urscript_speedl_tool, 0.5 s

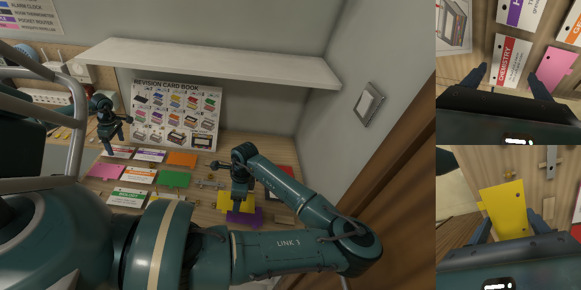R 98 611 429, 0 100 0, 12 0 99, 75. L -407 642 711, 1 100 0, -11 0 -99, 88. Base. Camera 700, 4 65 76, 100 -6 0

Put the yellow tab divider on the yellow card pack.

speedl(in_tool([0.287, 0.006, -0.030, 0.00, 0.00, 0.00]), a=5) # right
rq_move(94) # right
speedl(in_tool([0.000, 0.000, 0.000, 0.00, 0.00, 0.00]), a=5) # left
rq_move(50) # left
set_base([0.000, 0.000, 0.000])
